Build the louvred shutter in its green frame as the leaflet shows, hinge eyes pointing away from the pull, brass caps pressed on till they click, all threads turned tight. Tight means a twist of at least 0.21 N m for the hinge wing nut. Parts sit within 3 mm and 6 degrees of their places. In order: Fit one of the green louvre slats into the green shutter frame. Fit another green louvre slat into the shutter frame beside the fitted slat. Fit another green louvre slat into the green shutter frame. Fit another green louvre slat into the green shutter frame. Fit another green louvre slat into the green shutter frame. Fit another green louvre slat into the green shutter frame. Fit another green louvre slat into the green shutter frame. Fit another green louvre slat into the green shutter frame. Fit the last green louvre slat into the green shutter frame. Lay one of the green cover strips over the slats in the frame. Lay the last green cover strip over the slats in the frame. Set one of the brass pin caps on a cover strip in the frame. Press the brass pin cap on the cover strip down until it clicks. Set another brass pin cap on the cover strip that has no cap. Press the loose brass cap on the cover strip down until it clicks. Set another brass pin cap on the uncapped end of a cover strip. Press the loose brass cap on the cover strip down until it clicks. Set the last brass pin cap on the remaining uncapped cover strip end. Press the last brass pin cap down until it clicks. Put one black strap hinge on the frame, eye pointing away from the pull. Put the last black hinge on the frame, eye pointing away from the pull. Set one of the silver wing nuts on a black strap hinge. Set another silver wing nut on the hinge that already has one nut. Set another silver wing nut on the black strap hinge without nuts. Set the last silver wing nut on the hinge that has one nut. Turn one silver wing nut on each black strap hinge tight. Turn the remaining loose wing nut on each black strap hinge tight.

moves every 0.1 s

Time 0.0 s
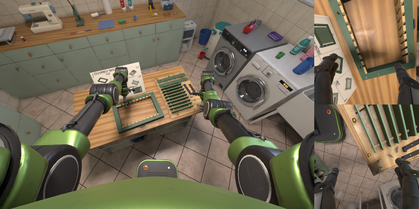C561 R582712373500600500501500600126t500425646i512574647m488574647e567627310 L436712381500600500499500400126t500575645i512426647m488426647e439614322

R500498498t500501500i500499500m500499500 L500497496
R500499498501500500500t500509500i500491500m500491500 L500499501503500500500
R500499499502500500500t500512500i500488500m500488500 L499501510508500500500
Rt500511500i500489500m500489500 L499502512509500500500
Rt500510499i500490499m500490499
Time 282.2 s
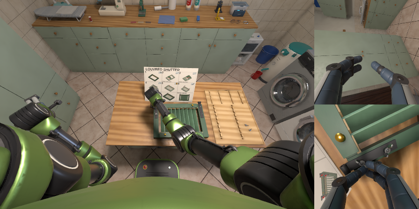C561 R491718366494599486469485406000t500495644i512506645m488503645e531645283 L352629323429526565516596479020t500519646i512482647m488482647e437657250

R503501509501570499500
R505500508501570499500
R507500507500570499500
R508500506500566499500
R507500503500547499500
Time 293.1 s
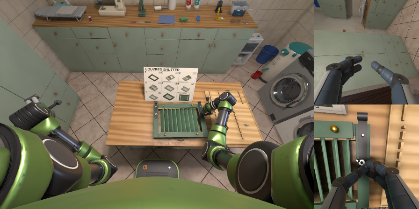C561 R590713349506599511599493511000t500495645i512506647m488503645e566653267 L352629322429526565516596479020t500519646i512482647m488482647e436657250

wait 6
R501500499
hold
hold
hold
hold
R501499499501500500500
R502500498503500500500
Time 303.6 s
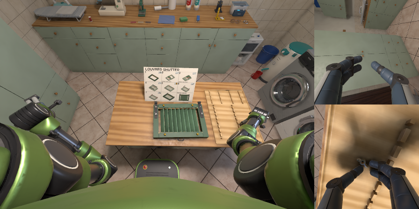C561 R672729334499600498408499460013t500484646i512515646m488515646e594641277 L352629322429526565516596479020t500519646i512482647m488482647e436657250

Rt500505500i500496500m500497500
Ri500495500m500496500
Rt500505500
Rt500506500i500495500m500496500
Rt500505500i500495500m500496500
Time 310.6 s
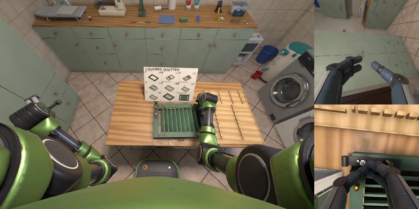C561 R584718366513599499518497402000t500496645i512507646m488505645e559654266 L352629323429526565516596479020t500519646i512482647m488482647e436657250

hold
Rt500503499i500493497m500498499
Rt500501500i500498500m500499500
Rt500499500i500501500m500501500
R500500499t500498500i500502500m500503500
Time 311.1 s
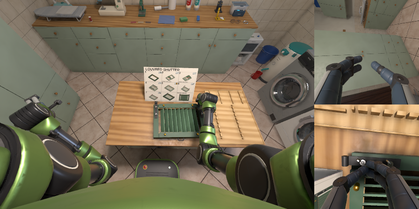C561 R584718366513599499518497402000t500495645i512508647m488506646e559654266 L352629323429526565516596479020t500519646i512482647m488482647e436657250

Rt500496500i500503500m500504500
Rt500492500i500505500m500506500
Rt500490500i500506499
Rt500491500i500506499m500504501
Rt500496500i500502500m500503501
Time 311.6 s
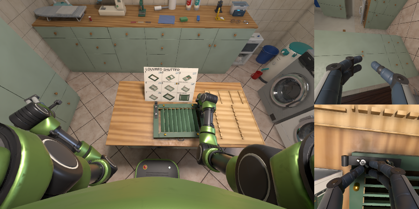C561 R584718366513599499518497402011t500485645i512515646m488512646e559654265 L352629322429526565516596479020t500519646i512482647m488482647e436657249

Rt500500501i500499501
R501496499
R500488499
R500480499
R500476499
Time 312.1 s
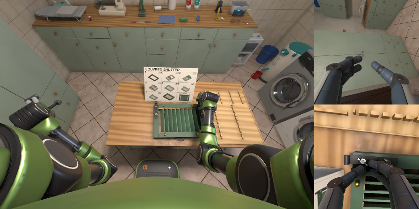C561 R584714366513599499518497402010t500486646i512513647m488513646e559654265 L352629322429526565516596479020t500519646i512482647m488482647e436657249

R500477499
R500485499
R500492499
hold
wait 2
R501498499 L500498499
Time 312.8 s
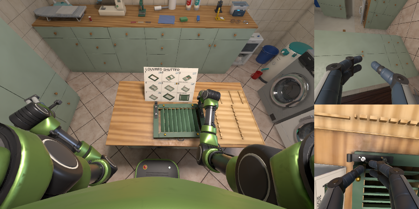C561 R584709366513599499518497402010t500486646i512513647m488513646e559655265 L352629322429526565516596479020t500519646i512482647m488482647e436657249

R501493499e500493501 L500493499e500494500
R501485499e500485501 L500484499e500485500
R500476499e500477501 L500475498e499477501
R500470499e500474501 L501469498e497474503
R500469499e500474501 L501469498e497474503
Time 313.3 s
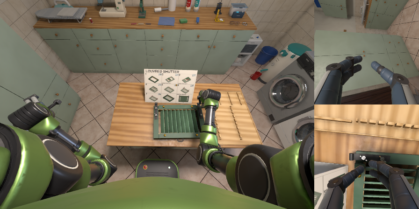C561 R584709366513599499518497402010t500486646i512513647m488513646e559653265 L352628322429526565516596479020t500519646i512482647m488482647e436656250

R500471499e500474501 L500471499e498474502
R500475499e500474501 L500476499e501474499
R500482499e500476501 L500482499e504476496
hold
hold
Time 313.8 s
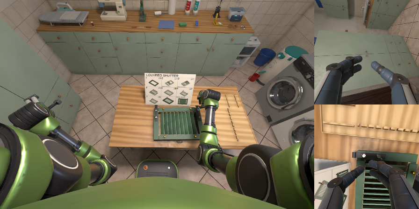C561 R584709366513599499518497402010t500486646i512513647m488513646e559655265 L352629322429526565516596479020t500519646i512482647m488482647e436657250

hold
hold
hold
R501500498500494500500 L503503506501500498500t500497500i500504500m500504500
R501501497499486501500 L507508515503499496500t500496499i500504499m500504499
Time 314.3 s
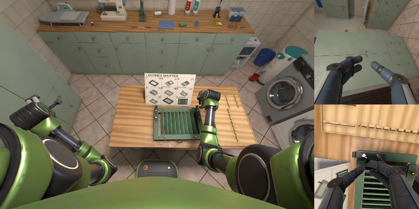C561 R584710366513599499521496402010t500486646i512513647m488513646e559655265 L352630324429527565518596480017t500518646i512483647m488483647e436657250

R502504494497474502500 L514515529506499493500t500486495i500512496m500512496
R503506493496463503500 L520521541508498490500t500496499i500504499m500504499
R504509492495454503500 L527528551509497486500t500489496i500509497m500509497
R504510492495448503500 L534532556509497484500t500505503i500497502m500497502
R504510492494444502500 L540536556509497482500
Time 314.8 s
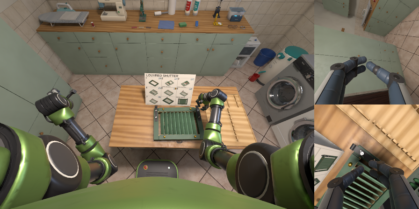C561 R585713363510599499568492427010t500486646i512513647m488513646e563653269 L361639341431530565533594491000t500508643i512492645m488492645e437657252

R503510492494443502500 L544538554508497482500t500507503i500495502m500495502
R503510491494443500500 L549539549506496482500
R503510491494443499500 L552540544505496482500
R502510490494443497500 L556540539504496481500
R502509490496443495500 L559541535502496481500
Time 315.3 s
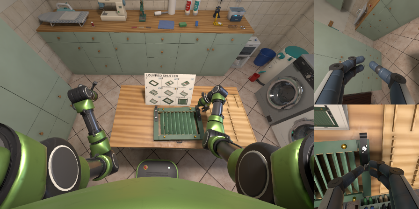C561 R586718359513599500598487514010t500486646i512513647m488513646e567648280 L384659365437544564559581503010t500514646i512487647m488487647e438657255

R502509490499443492500 L561541530501496482500
R502510489501444490500 L563541526500496482500
R501510489503444489500 L564541520499495482500
R502510489502444489500 L566541515498495482500
R502510490500444490500 L567541510496495483500
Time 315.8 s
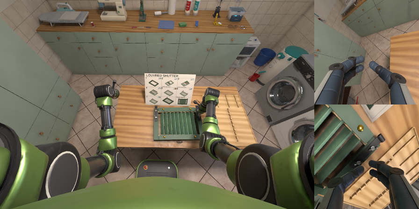C561 R588722355521597516559475577010t500486646i512513647m488513646e563650278 L410676374444558559576564508010t500514646i512487647m488487647e441656258

R502510490496444491500 L568541506495495484500
R502509491494448493500 L569540502495495484500
R502509492493453494500 L569540497494494485500
R502508494495465496500 L569539492493494485500
R501507495497476497500 L568539488492494486500
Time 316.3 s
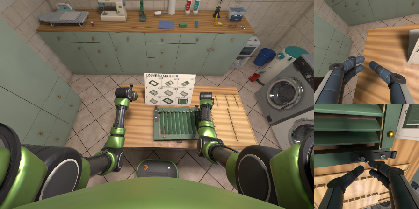C561 R589727352515596523485479597010t500486646i512513647m488513646e560652273 L443696375456576548589544511010t500514646i512487647m488487647e444656260

R501504497 L568538484492494486500
R500501498499495499500 L567537479491493487500
L566536474490493487500
L565535470489493488500
L563534467489493489500
